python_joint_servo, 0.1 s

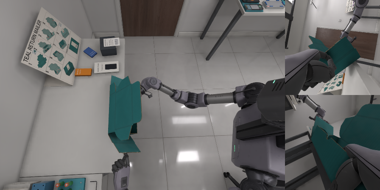R joints 42 -3 74 73 -69 -88, 697 -18 783, 56 59 -58, -6 73 68, 96, tips 16 -8 124, 26 105 124, 5 106 126, -16 107 122, -39 101 104. L joints 33 38 92 107 -68 -93, 626 282 860, 72 -48 -50, 17 82 -55, 0, tips 33 -78 94, 26 -110 121, 5 -40 64, -11 -37 59, -27 -36 55. Torso joints 199. Base. Camera 528 241 1667, 9 -39 -91, -95 -30 3
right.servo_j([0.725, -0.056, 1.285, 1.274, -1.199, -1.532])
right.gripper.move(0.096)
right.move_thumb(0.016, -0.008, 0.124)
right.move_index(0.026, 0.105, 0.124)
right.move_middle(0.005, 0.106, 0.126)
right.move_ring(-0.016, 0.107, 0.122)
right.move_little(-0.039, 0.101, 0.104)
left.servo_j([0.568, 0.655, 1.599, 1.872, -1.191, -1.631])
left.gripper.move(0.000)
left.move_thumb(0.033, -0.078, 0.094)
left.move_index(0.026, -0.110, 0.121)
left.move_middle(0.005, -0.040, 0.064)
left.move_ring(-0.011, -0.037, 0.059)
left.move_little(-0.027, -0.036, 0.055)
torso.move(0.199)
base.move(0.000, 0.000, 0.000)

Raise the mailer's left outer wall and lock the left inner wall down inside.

right.servo_j([0.752, -0.057, 1.208, 1.288, -1.200, -1.557])
right.gripper.move(0.084)
right.move_thumb(0.015, -0.008, 0.124)
right.move_index(0.026, 0.106, 0.124)
right.move_middle(0.005, 0.091, 0.127)
right.move_ring(-0.016, 0.106, 0.122)
right.move_little(-0.040, 0.102, 0.103)
left.servo_j([0.486, 0.665, 1.739, 1.831, -1.095, -1.568])
left.move_thumb(0.032, -0.078, 0.094)
left.move_index(0.027, -0.109, 0.121)
left.move_little(-0.027, -0.036, 0.054)
